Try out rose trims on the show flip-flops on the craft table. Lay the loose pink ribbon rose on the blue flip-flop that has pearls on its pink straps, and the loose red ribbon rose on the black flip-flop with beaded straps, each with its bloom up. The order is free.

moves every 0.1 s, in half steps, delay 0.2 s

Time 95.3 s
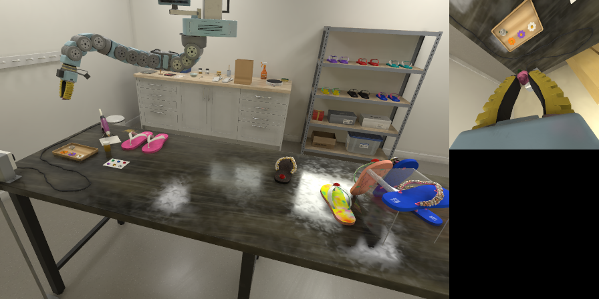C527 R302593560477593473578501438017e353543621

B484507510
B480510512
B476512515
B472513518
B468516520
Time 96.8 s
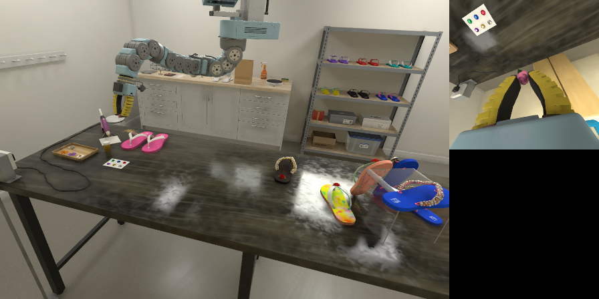C527 R398593502485593468591501459017e428543575

B447546537
B447548538
B448550538
B450552538
B452553538
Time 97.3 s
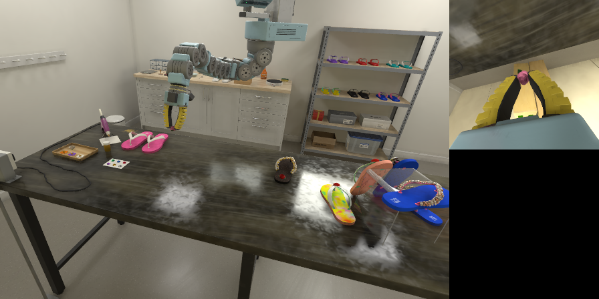C527 R460593472489593466596501472017e479543550

B454553537
B456554537
B459554536
B462553535
B465552534
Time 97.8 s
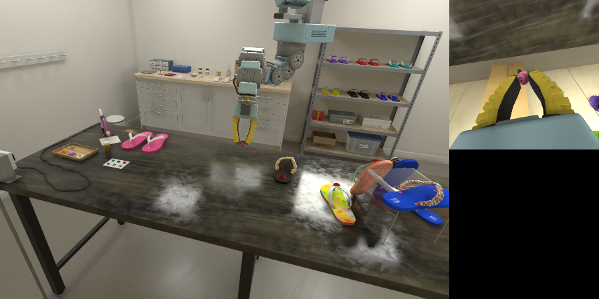C527 R526593444495593465599501487017e533543525

B467551533
B470549531
B474547529
B477544527
B479541525
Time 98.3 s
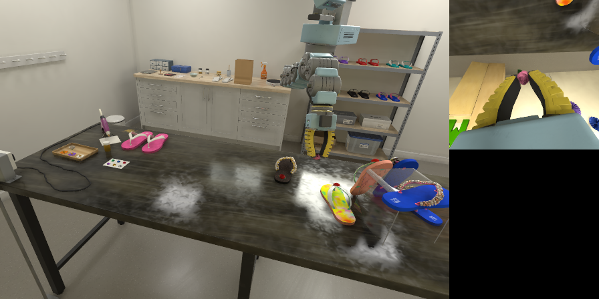C527 R584593425499593464600501499017e582543506

B482537523
B484534521
B487530518
B489526516
B491521513
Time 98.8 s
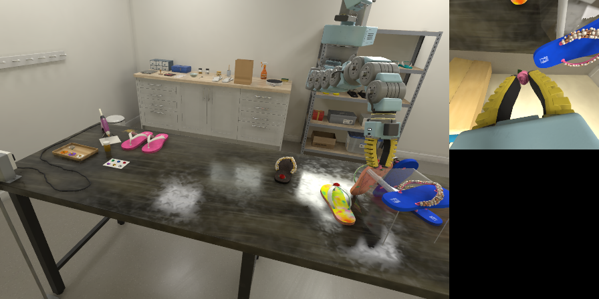C527 R629593412503593464600501509017e623543491

B494517510
B495513508
B496508505
hold
hold
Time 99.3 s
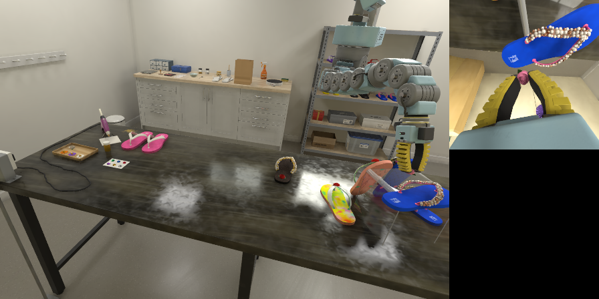C527 R645593408504593465599501513017e636543487

hold
hold
R494508492500498500500
R487518485503494500500
R483530480507490503500e505508469
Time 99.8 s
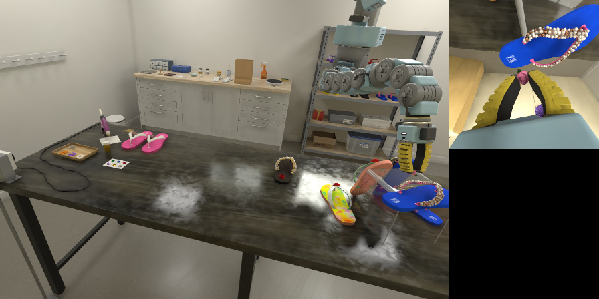C527 R644594407504594465599501514017e637543486

R481536477507484503500
R486544481508482501500
R490546490507484503500e512518472
R500544497504490502500e511550485
R501544502
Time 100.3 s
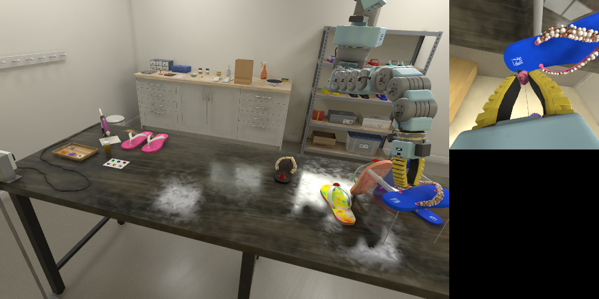C527 R640603402508596472597499526017e637542479

R498532497
R497526500
R500518500
R498514501
R498508501
